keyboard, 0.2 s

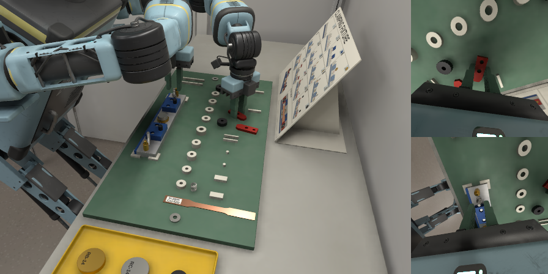R -81 488 896, 0 100 0, 98 0 -20, 21. L 112 540 838, 0 100 0, 75 0 66, 22. Base. Camera 1385, 2 61 80, 100 -3 0

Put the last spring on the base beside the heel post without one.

R> d4 r10 s20 q3 L> x22
